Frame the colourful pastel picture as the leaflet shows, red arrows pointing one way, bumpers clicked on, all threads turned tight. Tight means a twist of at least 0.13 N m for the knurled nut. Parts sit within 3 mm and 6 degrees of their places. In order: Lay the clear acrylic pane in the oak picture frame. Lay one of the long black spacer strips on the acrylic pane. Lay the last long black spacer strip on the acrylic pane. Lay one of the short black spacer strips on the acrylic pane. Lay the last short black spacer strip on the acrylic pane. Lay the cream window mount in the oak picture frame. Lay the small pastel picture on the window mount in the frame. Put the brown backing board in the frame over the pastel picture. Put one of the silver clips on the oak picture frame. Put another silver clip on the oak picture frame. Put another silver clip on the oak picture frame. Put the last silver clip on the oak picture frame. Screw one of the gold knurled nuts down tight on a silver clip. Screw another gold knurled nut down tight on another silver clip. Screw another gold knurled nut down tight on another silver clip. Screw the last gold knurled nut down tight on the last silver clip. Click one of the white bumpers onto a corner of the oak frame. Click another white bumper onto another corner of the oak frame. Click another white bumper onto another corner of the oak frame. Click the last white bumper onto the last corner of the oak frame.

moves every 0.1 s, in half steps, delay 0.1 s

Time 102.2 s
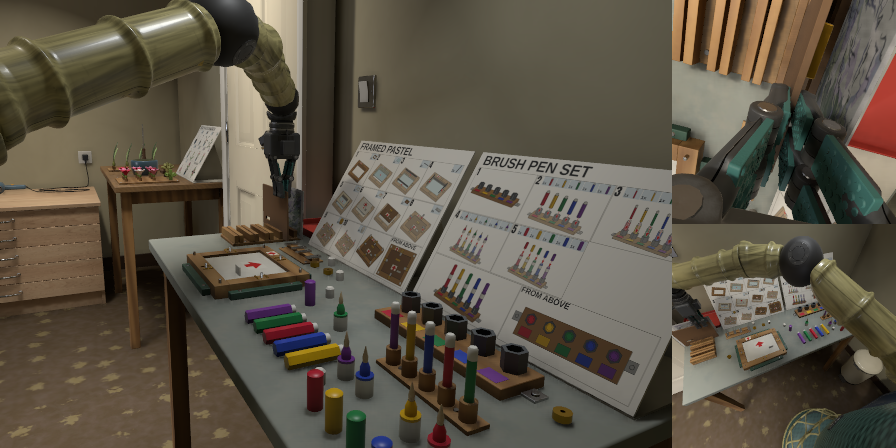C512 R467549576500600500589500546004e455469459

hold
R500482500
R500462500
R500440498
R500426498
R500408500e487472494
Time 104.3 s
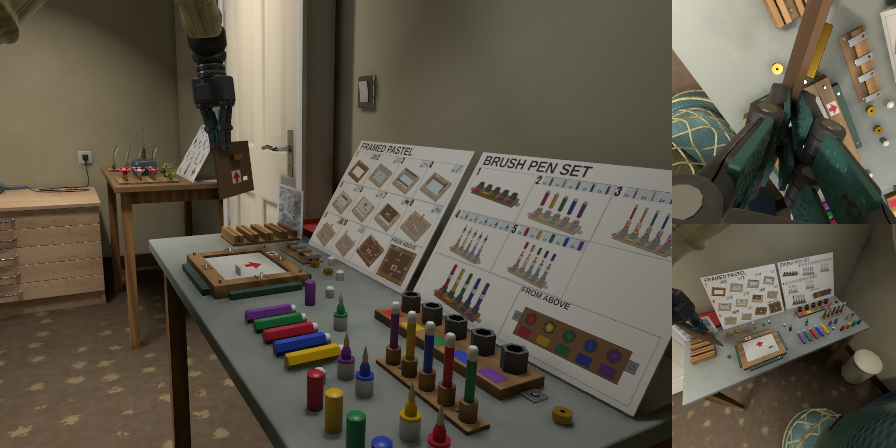C512 R437519544512599494589486456004e430419435

R523530454490596487500e440488520
R523532454488594490500e451498524
R523530456487594492500e493512519
R521530456485592494500e514518514
R523532456485594496500e512516514
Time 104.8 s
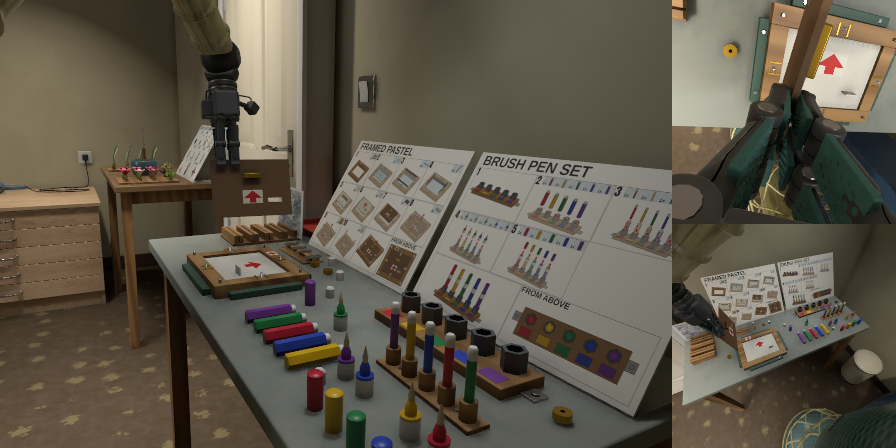C512 R443528531505596473519472406004e423420440

R521530456486594500500
R519530456486594502500
R521532454485596504500
R521532456487594508500e534506486
R520528460491586509500e541500475
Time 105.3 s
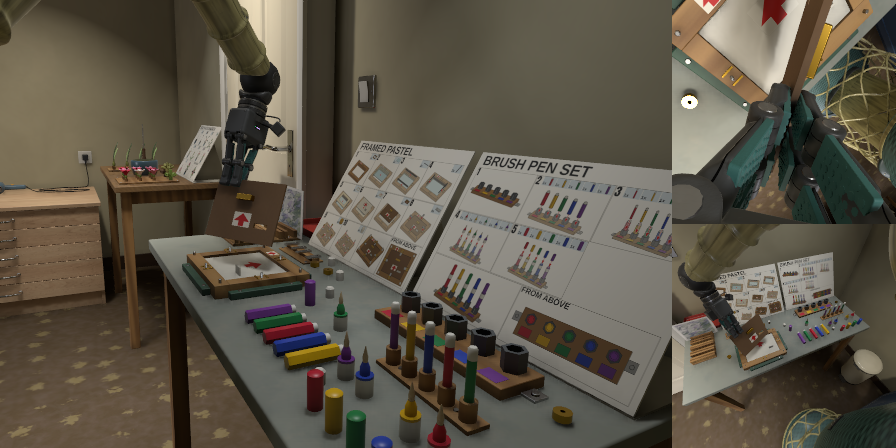C512 R449537519473591470440459432004e428422440

R515520469493566507500e531496477
R509512482495542505500e518496485
R503506491496520501500e507498493
R502500498e501498496
R502498498500500500500e500500498
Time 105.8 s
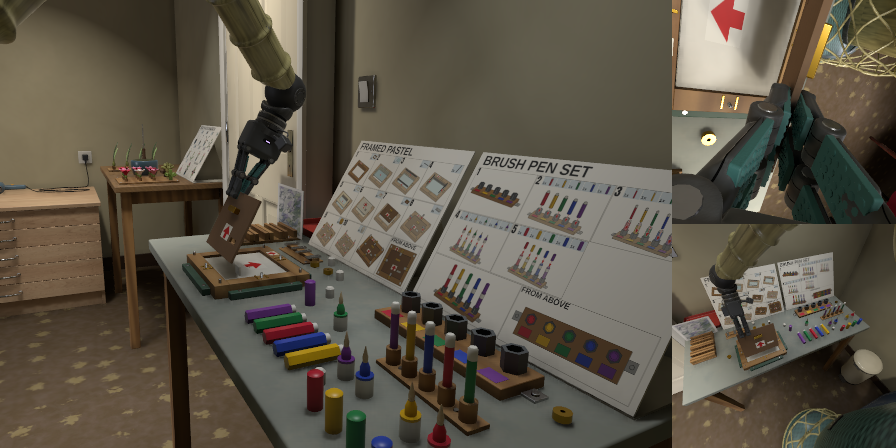C512 R451541514460589479421454459004e433421436

hold
R500500500
R494512501498498498500
R490526502496498499500
R488532502493498497500
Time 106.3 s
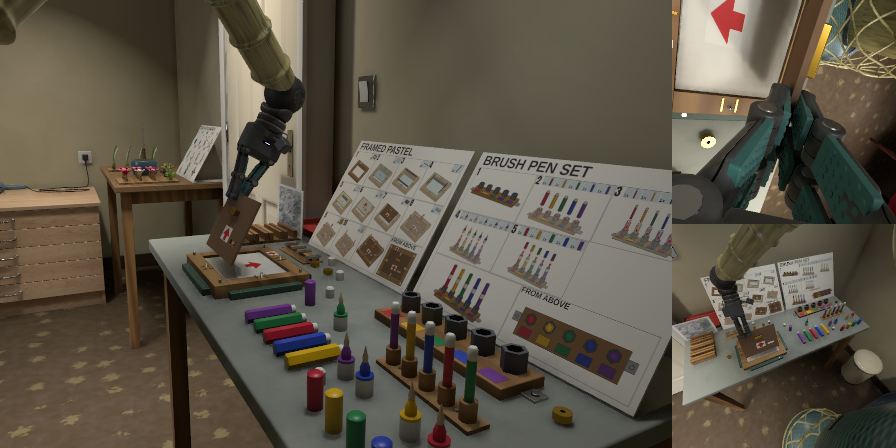C512 R450543514460589477421454459004e432423437

R490530500493496497500
R492520501
R495508505500500500500
R498504500502502502500
R501504494505504503500
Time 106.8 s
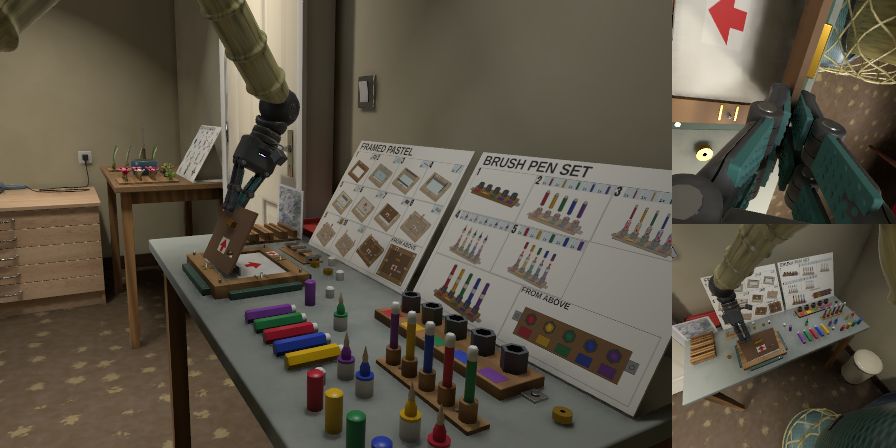C512 R448548514461589475421454459004e431425441

R503502493507504503500
R503500493505502503524
R501500496
hold
hold
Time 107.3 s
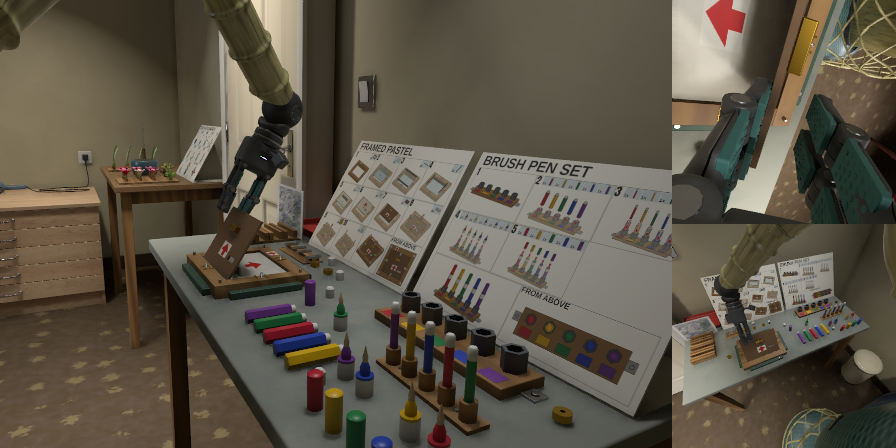C512 R449549513459588478422453459030e434424438

R500500500
R509506503502502498500
R517514507
R527524514
R534532521
R534538521
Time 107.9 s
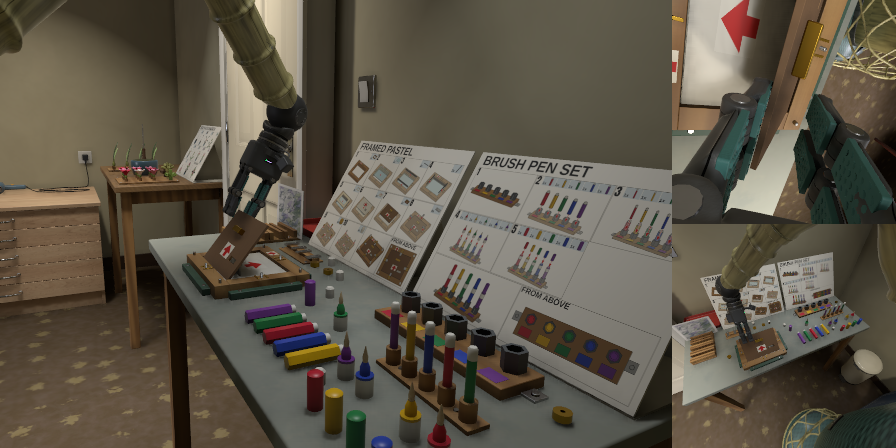C512 R454553515459589479421454459030e437429442

R529540518
R524542512e527536518
R520546509
R513544506
R505536503
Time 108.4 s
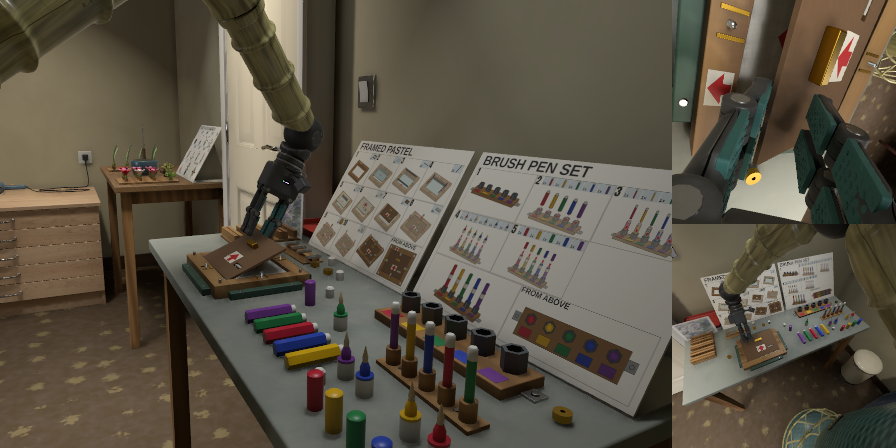C512 R461565519459589479421454459030e444439447

R500522502
R500510502
R502504502
R507502503
R509500505
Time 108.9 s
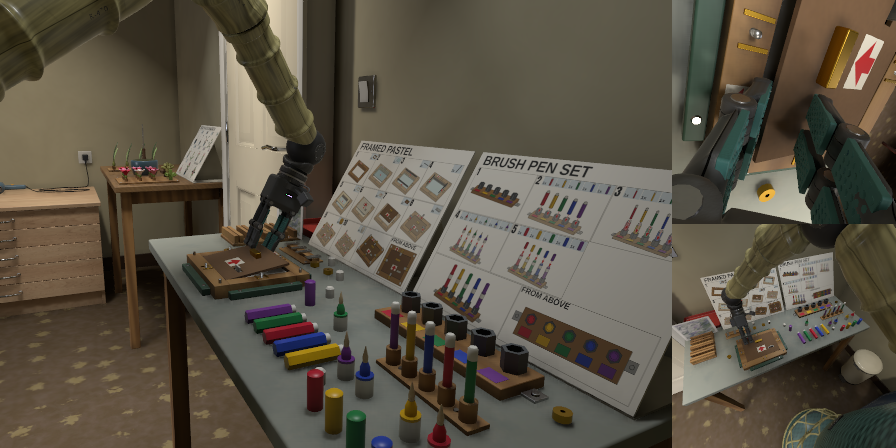C512 R462569520459589479421454459030e445441448

R509498505
hold
R502498500
hold
hold
R502484502
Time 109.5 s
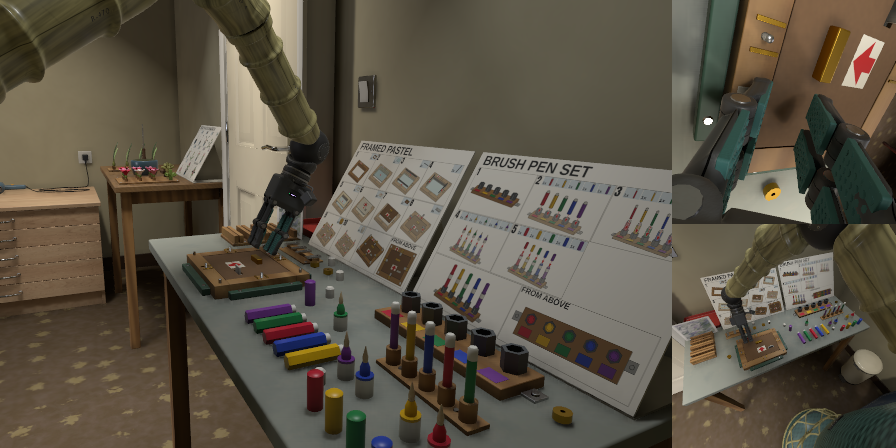C512 R464569520459589479421454459030e445442449

R507468503500494498500
R521464505507466491500
R538474510514434486510
R551488514520412483500e492492499
R559500517524402482500e504492489
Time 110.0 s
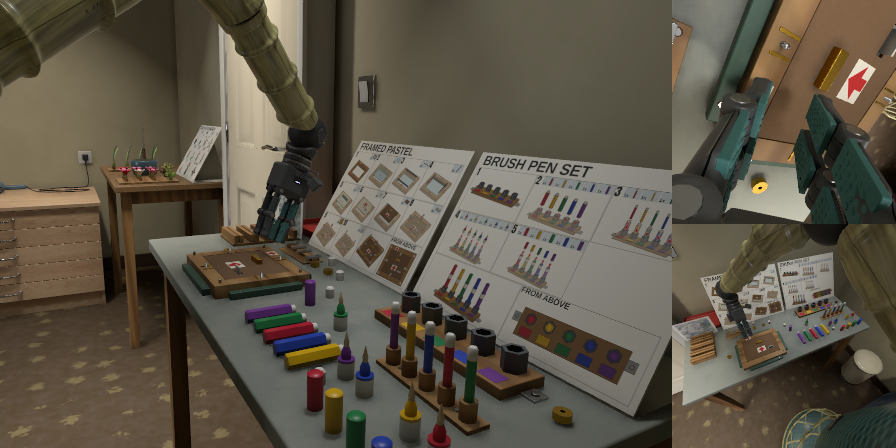C512 R470562522475593474437464431036e442439448

R566504518528398485500e522488474
R564504518531396491500e544490457
R558504519532400499500e566498443
R551504518529410504500e579510439
R541502514521434503500e569514449
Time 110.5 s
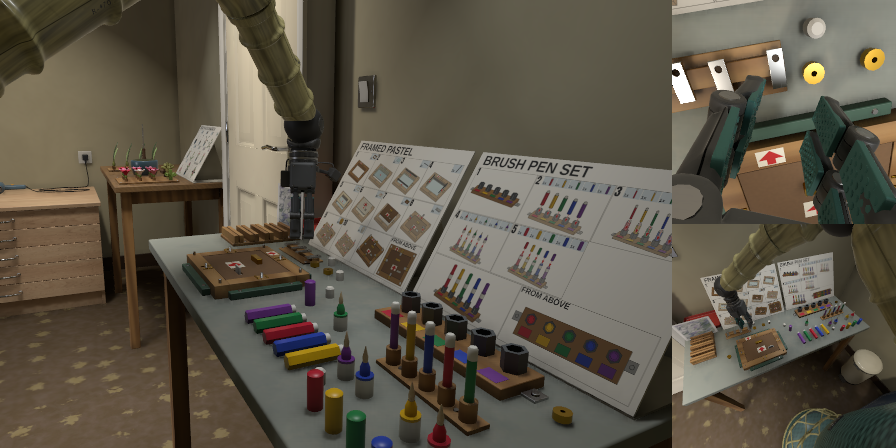C512 R487563527501600492521491403040e456438436

R524502508512460502500
R509500505507480503500
R504498499
hold
hold
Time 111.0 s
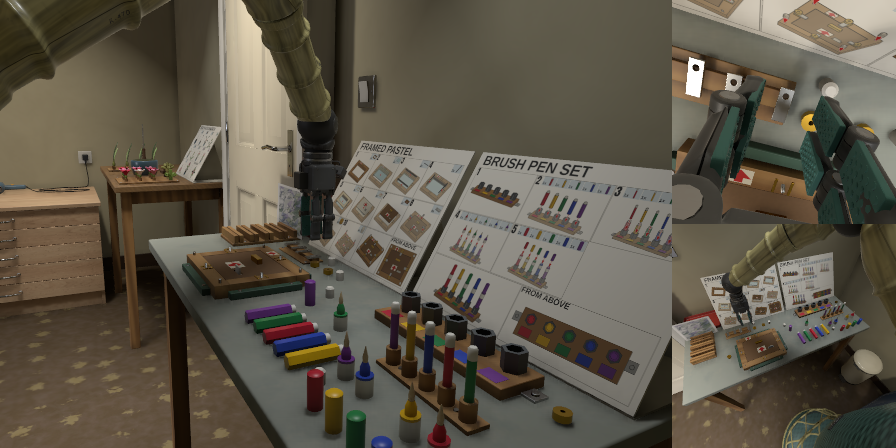C512 R492563528500600500546500411040e463441431

hold
hold
R496500503
hold
hold
R498500500
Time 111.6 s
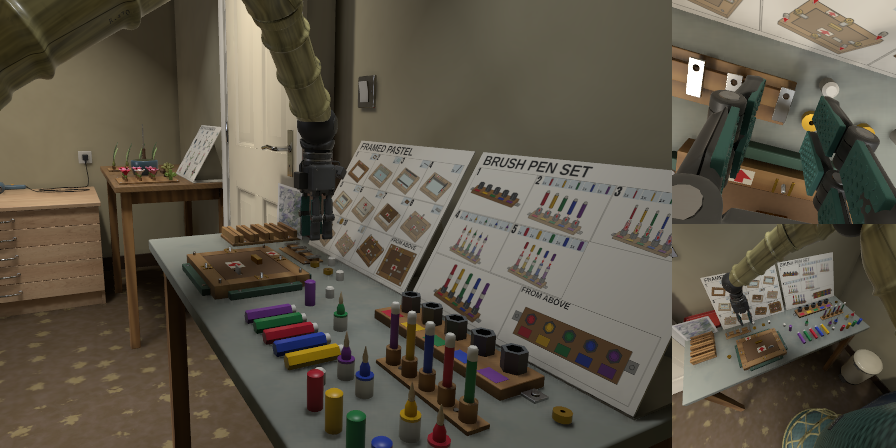C512 R491564528500600500546500411040e462441431

hold
hold
R498510498500498500484
R495524497
R493540495
R491548495
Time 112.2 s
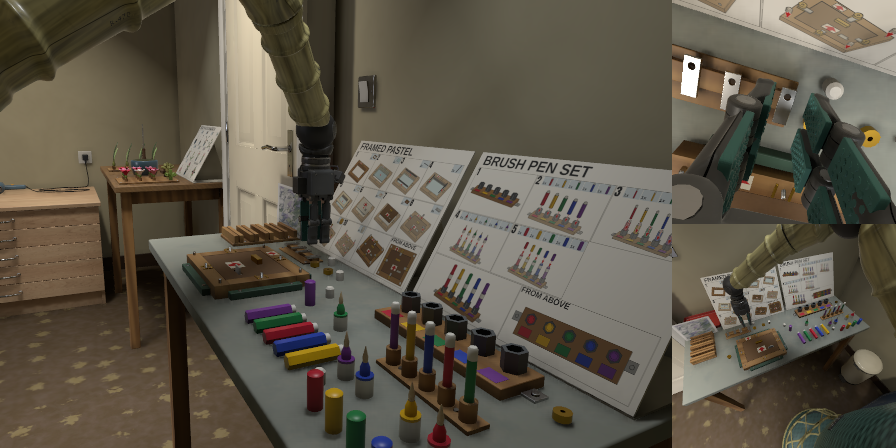C512 R490569528500600500547500412024e463442433

R493542497
R500528498
R502514498
hold
R500504500500500500485
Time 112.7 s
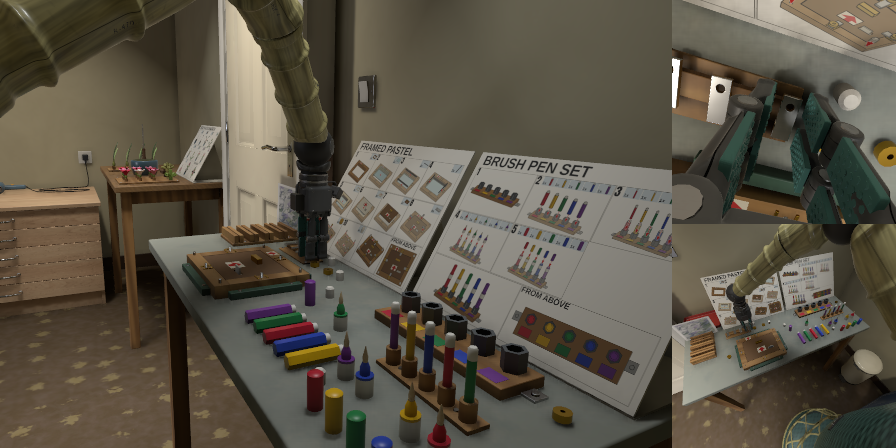C512 R490575527500600500547500412024e463445435

hold
hold
hold
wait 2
R500486498
R497466494
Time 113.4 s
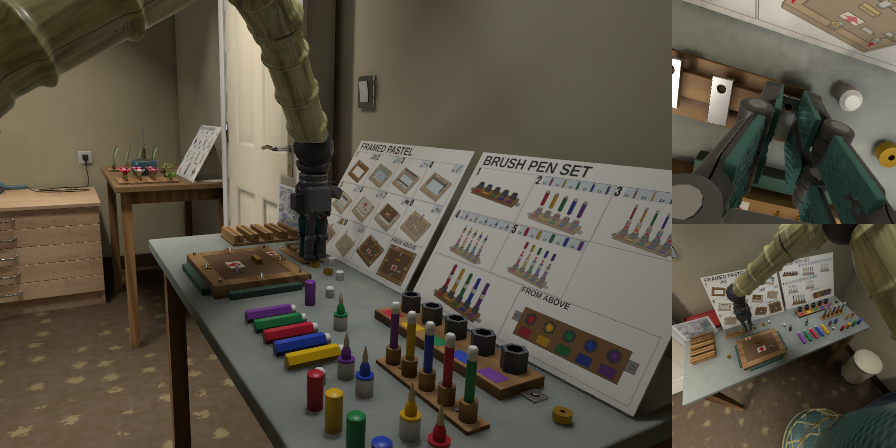C512 R490574527500600500547500412014e463444435

R478444479e487456470
R455438459e477438457
R434462440e469434456
R422492429e468442463
R438504441e476458473
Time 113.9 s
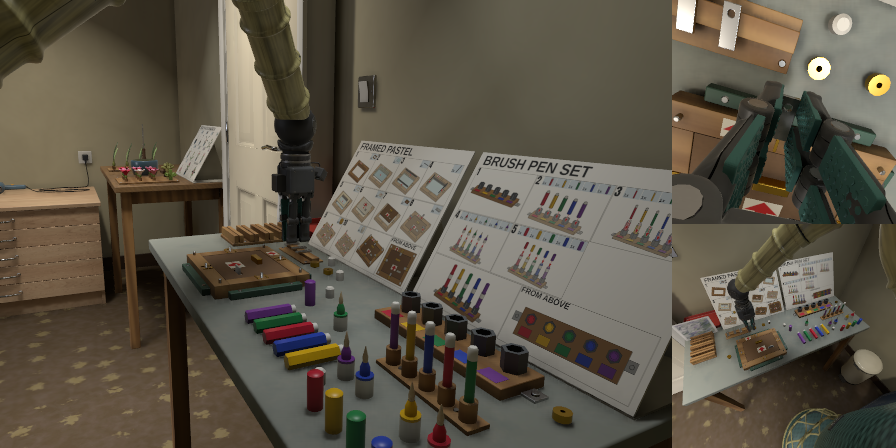C512 R476564515501600501547500412014e456429425

R462502462e487476484
R481502483e496490490
Re500498498
R500500498500502500500
R500498500
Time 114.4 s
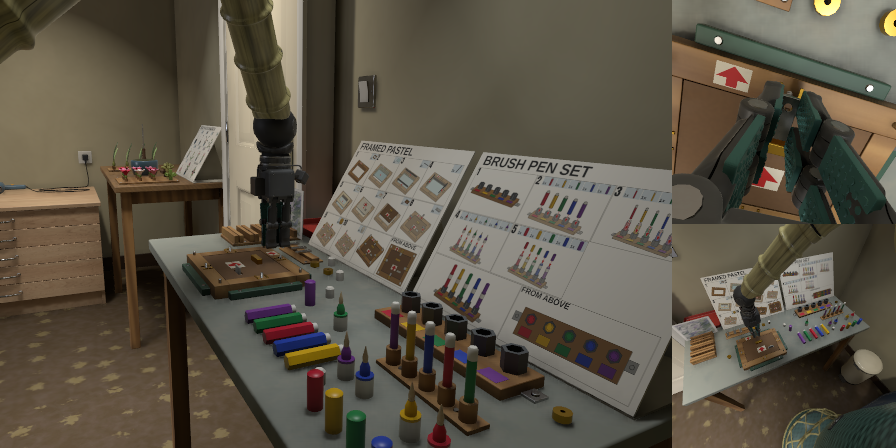C512 R471565510500600500546500411014e454425423

R498500500500500500500
hold
R500508500
R500516500
R500520500
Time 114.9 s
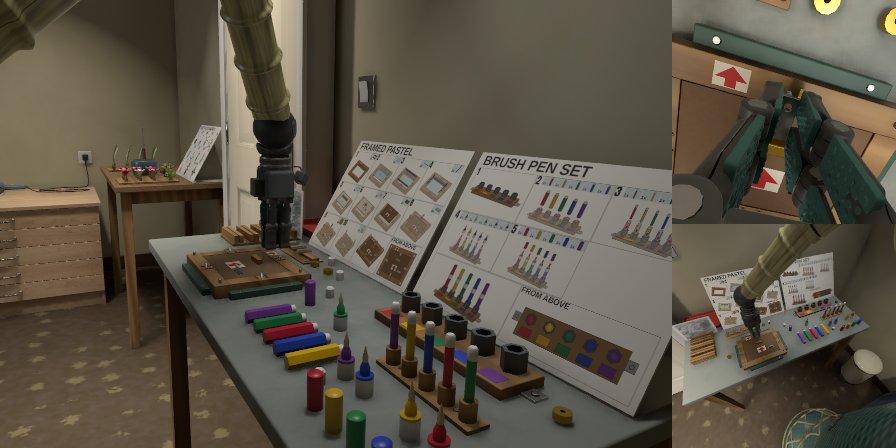C512 R471566510500600500546500411014e454426424

R500518500
R498514500
R498512500
R500512500
R500514500
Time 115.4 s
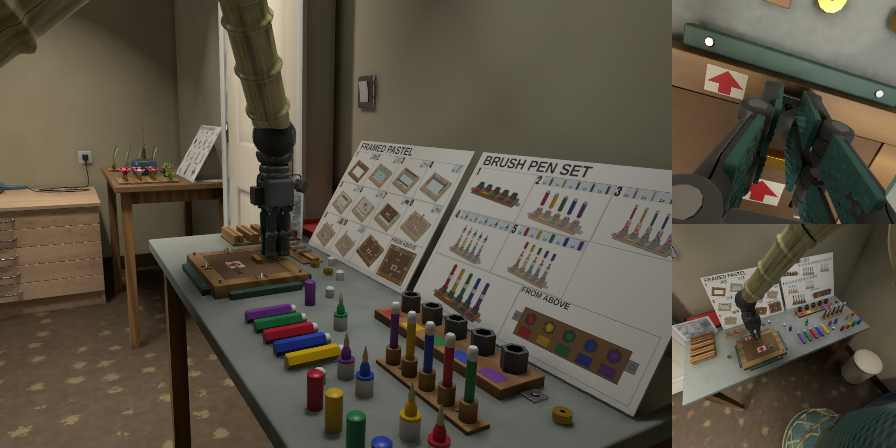C512 R471570510501600500546500411014e454428426

hold
R498502502
hold
hold
R498500502500500500510
R498500502500500500508
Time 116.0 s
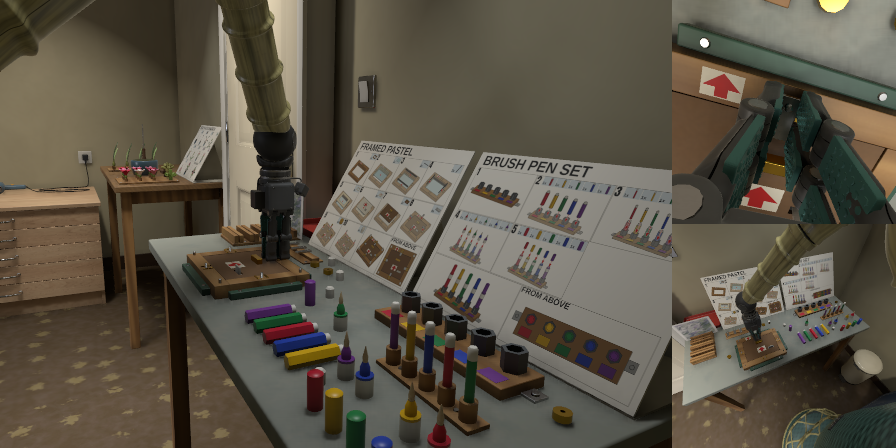C512 R471571510500600500546500411014e454429426

hold
hold
R500494498e507500491
R500480498
R502464516
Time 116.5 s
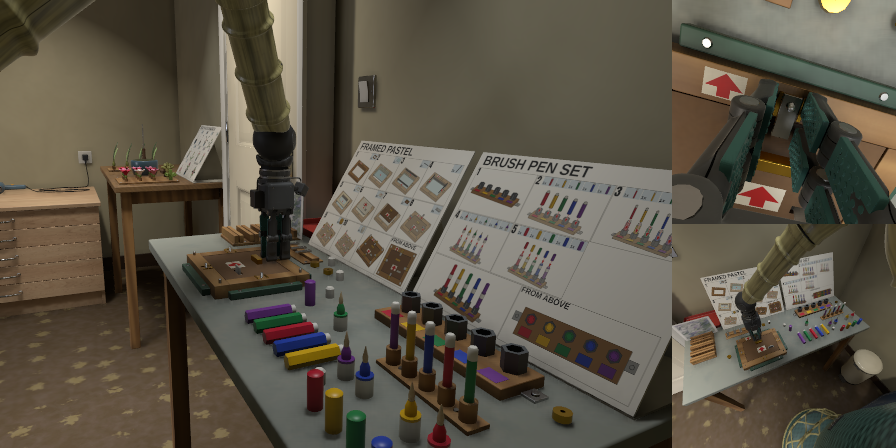C512 R471570510500600500546500411022e455428425

R505454544500498500500
R509464571500496500518
R511488595500494500500
R513504611500494500500
R514506615500494500500e503568570
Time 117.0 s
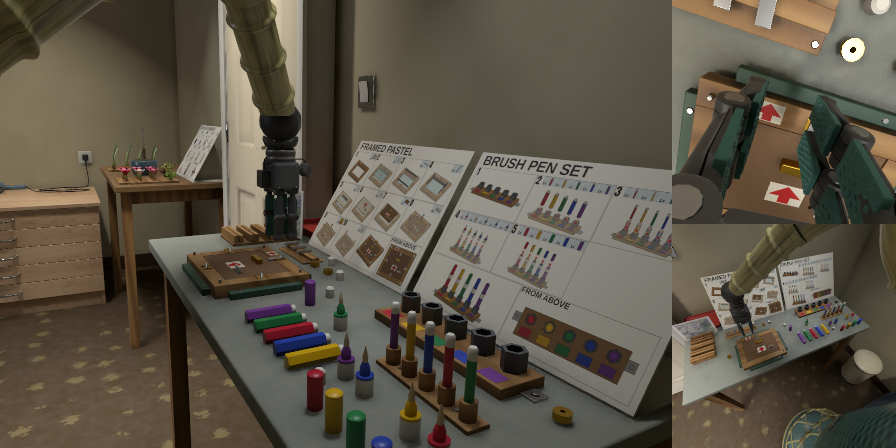C512 R473562528500600500549500413040e454435435

R513504609502496500500e500570567
R510504604502496500500e494568566
R507504584502496498500e492558554
R505504558502496498500e493540535
R503502530
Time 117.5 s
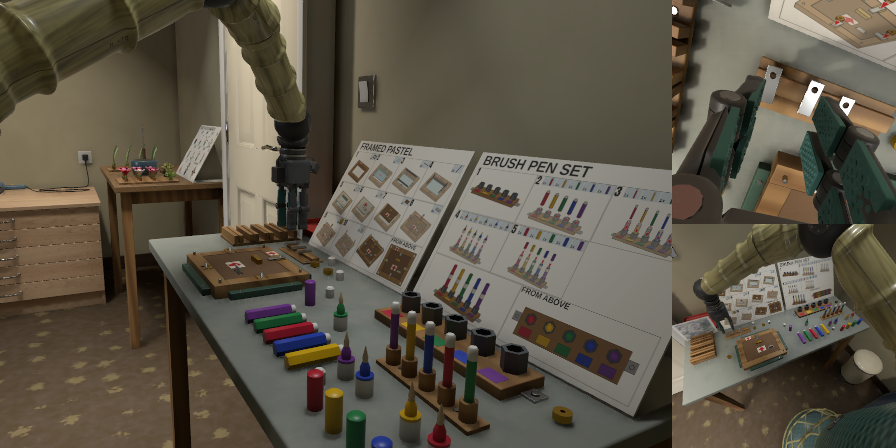C512 R476564554500600499553499415040e453452451

hold
hold
R500500500
hold
R498508498500500500484
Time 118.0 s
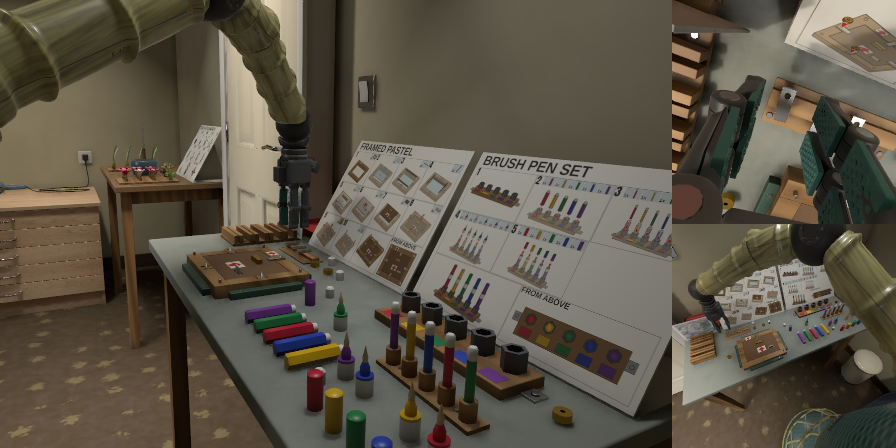C512 R477564557501600500553500415040e453453451

R495518497
R495530497500502500500
R495544495
R497546492500502500500
R499536496
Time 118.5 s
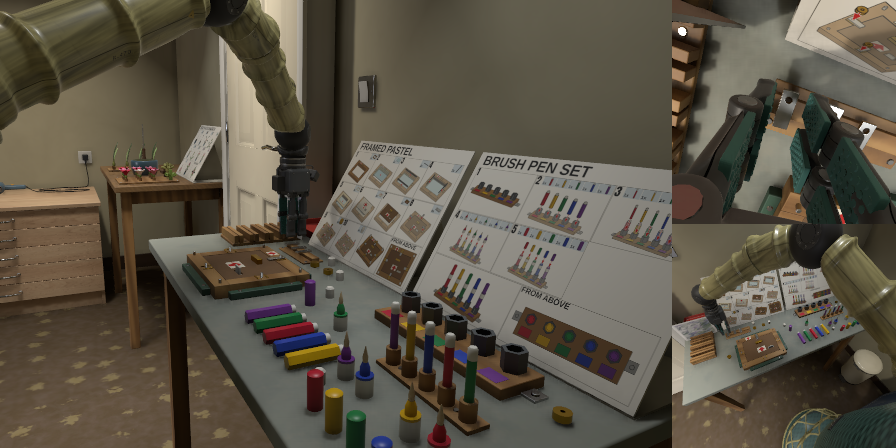C512 R476572556500600500552500415024e453456453

R498520500
R498508500
hold
R500506500500500500486
hold
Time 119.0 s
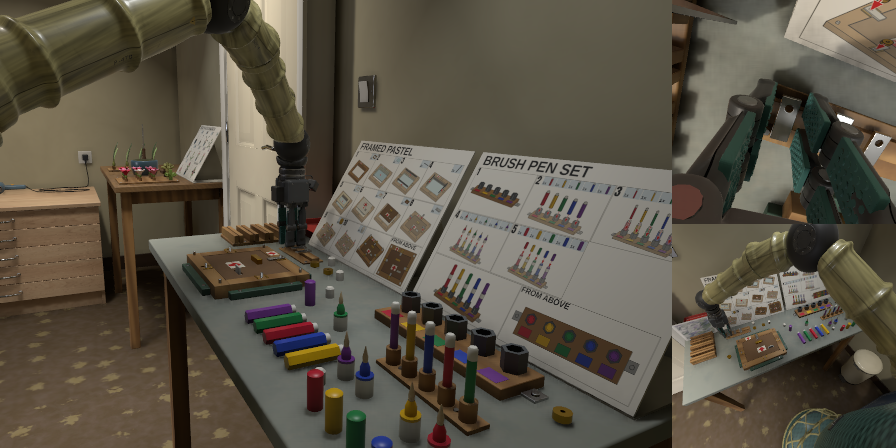C512 R476575556501600500552500415024e453457454

hold
R500504500
hold
R500504500500500500495
hold
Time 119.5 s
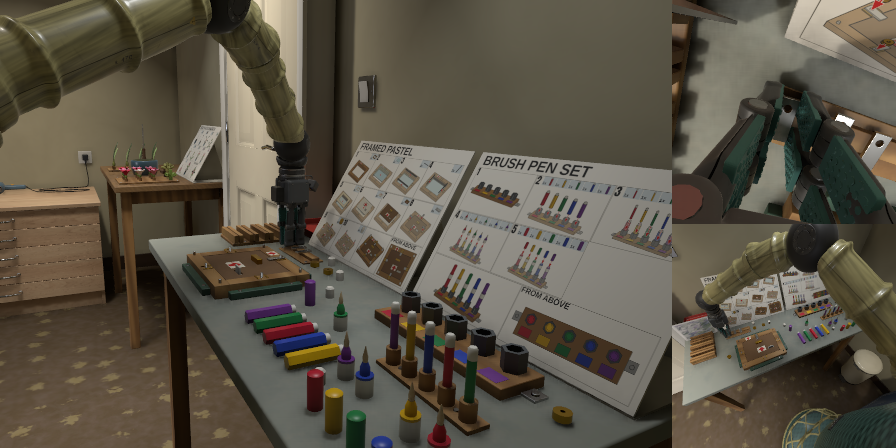C512 R476575556501600500552500415014e453457454

hold
R500490500
R498474498500498500500
R493448491500492500500
R483434480500480500500e503456467
R464452461500450500500e517454453
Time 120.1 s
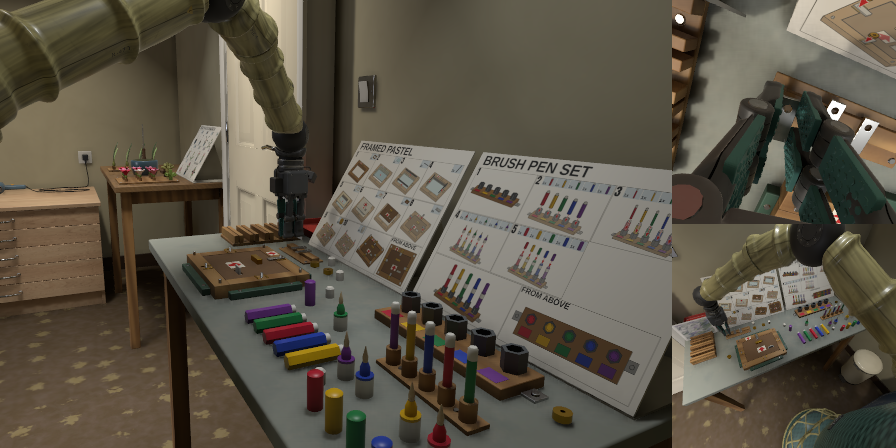C512 R474565554501600501558500419014e453450450

R446484440498420500500e528460445
R436500431498406500500e533468442
R434500427498404502500
R432502426498406502500
R434502429498408502500
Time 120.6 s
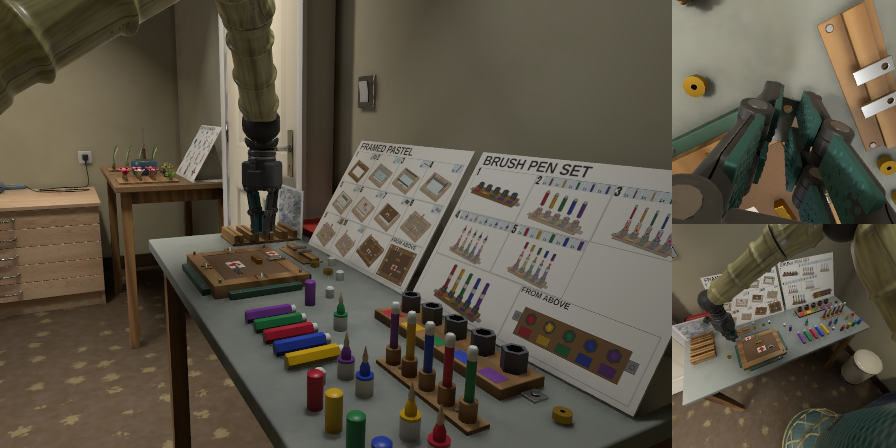C512 R456564535501600501600499491014e460441434

R444504438498418500500e534496456
R453504449498432500500
R468502465498454502500
R478500479498472502500
R490502489500488500500
